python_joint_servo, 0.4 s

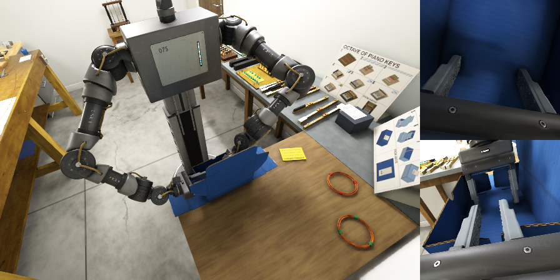R joints 52 41 -111 87 14 38 -132, 422 -84 894, 0 99 -12, 100 0 1, 27. L joints 72 19 -114 99 -36 -15 -109, 429 25 838, 1 -43 -90, -100 -2 0, 79. Torso joints 842. Base. Camera 887 -210 1632, -64 24 -73, 44 89 -10
right.servo_j([0.900, 0.708, -1.931, 1.527, 0.253, 0.667, -2.304])
right.gripper.move(0.027)
left.servo_j([1.256, 0.331, -1.994, 1.726, -0.636, -0.259, -1.896])
left.gripper.move(0.079)
torso.move(0.842)
base.move(0.000, 0.000, 0.000)

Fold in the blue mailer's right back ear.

right.servo_j([0.891, 0.703, -1.932, 1.507, 0.251, 0.674, -2.299])
right.gripper.move(0.029)
left.servo_j([1.348, 0.346, -1.956, 1.839, -0.731, -0.252, -1.791])
left.gripper.move(0.044)
torso.move(0.841)
